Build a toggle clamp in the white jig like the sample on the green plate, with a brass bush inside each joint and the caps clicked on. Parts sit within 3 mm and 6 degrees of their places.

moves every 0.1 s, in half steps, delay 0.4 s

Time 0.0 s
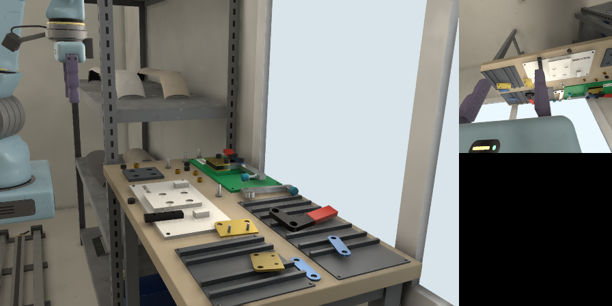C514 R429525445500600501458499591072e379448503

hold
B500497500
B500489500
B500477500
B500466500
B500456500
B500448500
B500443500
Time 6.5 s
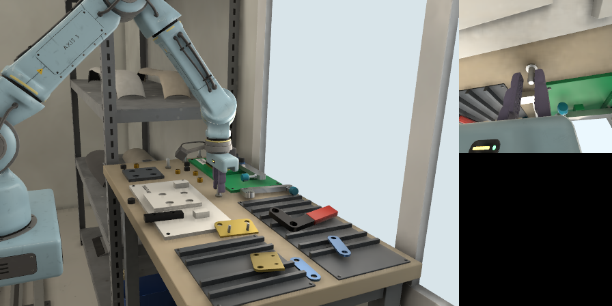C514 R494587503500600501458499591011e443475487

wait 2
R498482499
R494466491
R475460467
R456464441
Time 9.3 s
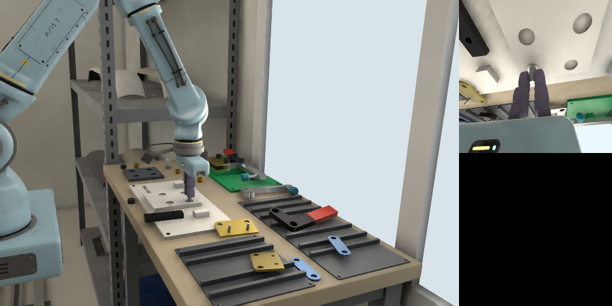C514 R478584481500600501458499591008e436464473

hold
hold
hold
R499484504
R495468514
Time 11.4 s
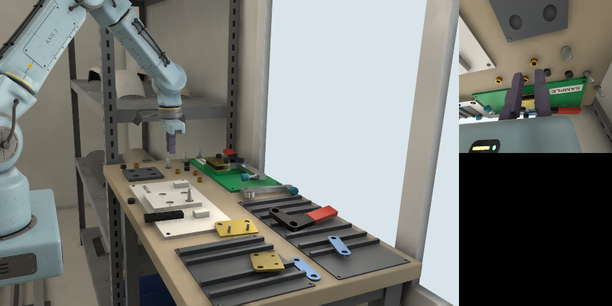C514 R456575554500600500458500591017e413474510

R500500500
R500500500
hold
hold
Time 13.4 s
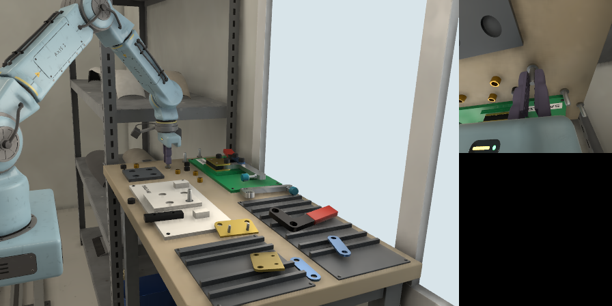C514 R454588563500600501457499590008e414482517

R525468415
R532480393
R535488381
R536494377
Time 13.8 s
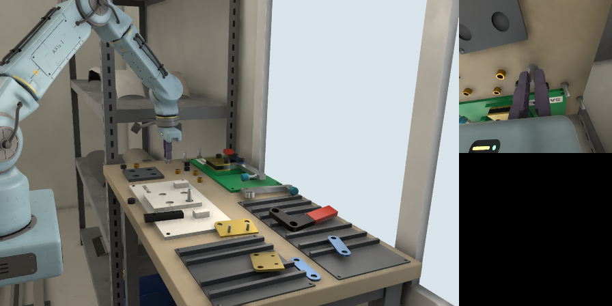C514 R456581556500600501457499590008e414477513

R536494375
R536494375
R536494375
R537500379
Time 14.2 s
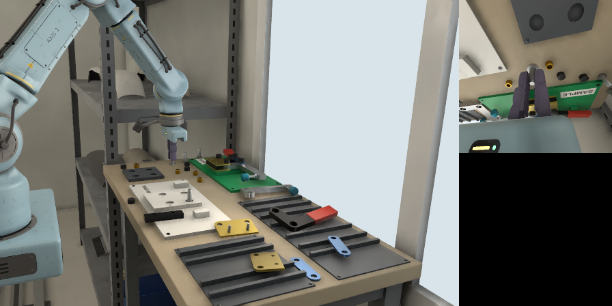C514 R462578534500600502457499590008e419468499

R534508386
R524520417498500501500
R514526451
R505520480
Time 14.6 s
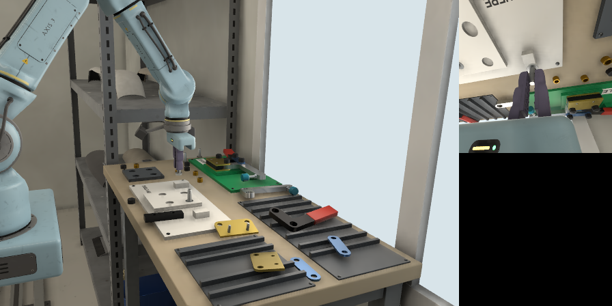C514 R470578507500600502457499590008e425462485

hold
hold
hold
hold
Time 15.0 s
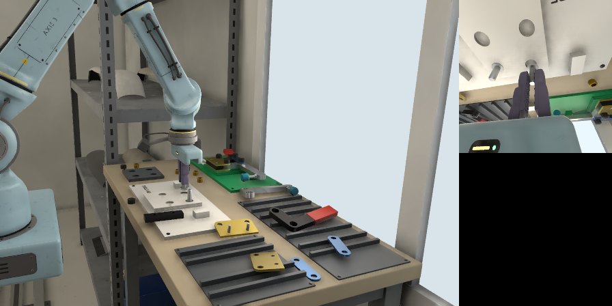C514 R474582495500600501457499590008e431463480

R500500500
R500502500
R502508499
R500510500
R500510500
R500508500
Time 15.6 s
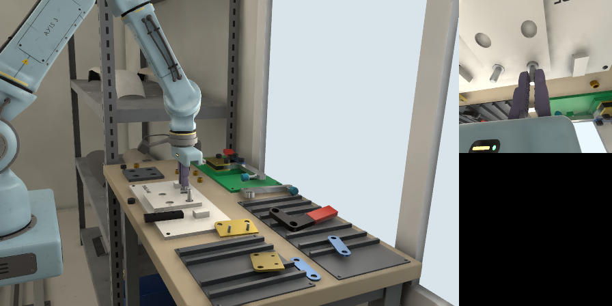C514 R474582495500600501457499590008e431463480

R500506500
hold
hold
hold
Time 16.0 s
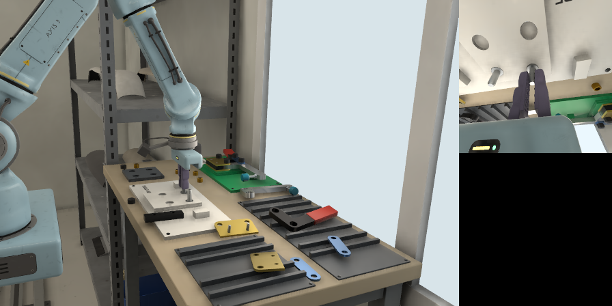C514 R474584495500600501457499590008e433464481

R500500500498500501510
R500500500498500501509
R500500500500500500500
hold
hold
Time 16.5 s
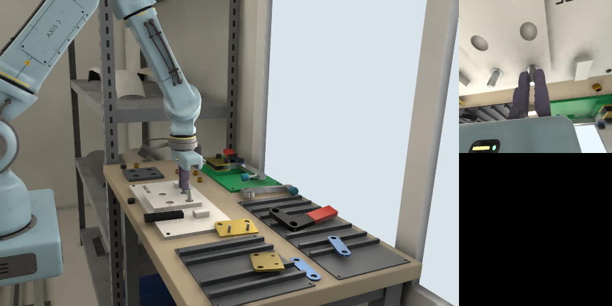C514 R474584495500600500457500590015e433464481

hold
R499484502
R499468511500494500500
R495462538501476498500
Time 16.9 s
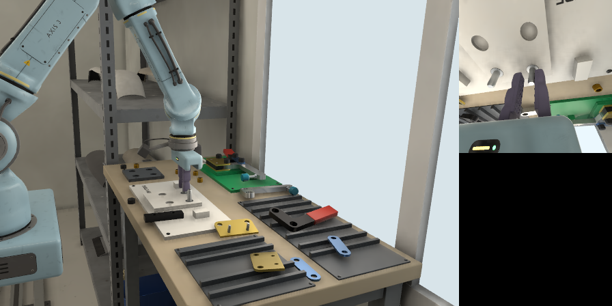C514 R474584495500600500457500590018e433464481

R492466572501458496500
R488476604503444495500
R487486623505436495500
R485494632505434497500e495520545
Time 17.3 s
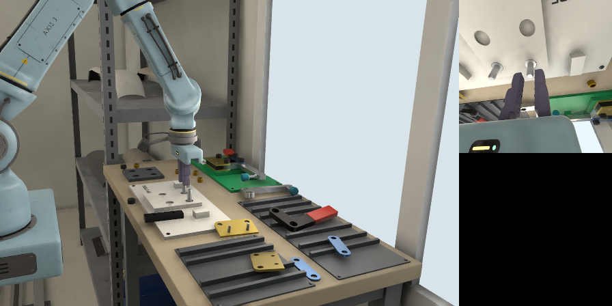C514 R473579498500600501450499587018e429462480

R483496635505434497500
R483498633507434496500
R485498632507432496500
R485498632508432498500
